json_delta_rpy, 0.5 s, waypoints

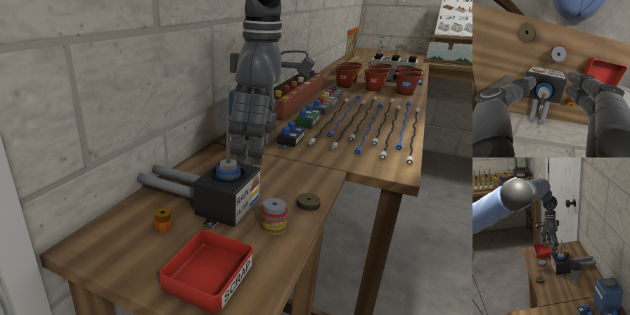R 639 44 156, 1 0 -100, -42 91 -1, 57, tips 0 -41 176, 15 39 178, -15 39 178. Camera 272 492 398, 61 -67 -42, -73 -68 2

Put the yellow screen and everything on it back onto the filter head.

{"arm": {"position": {"x": -49.7, "y": -4.2, "z": -75.6}, "rotation": {"roll": 0.5, "pitch": 0.4, "yaw": -9.4}, "grip": 0.38, "thumb": {"thumb_x": 0.0, "thumb_y": 0.2, "thumb_z": 0.0}, "index": {"index_x": 0.0, "index_y": 0.2, "index_z": 0.0}, "middle": {"middle_x": 0.0, "middle_y": -0.2, "middle_z": 0.0}}}
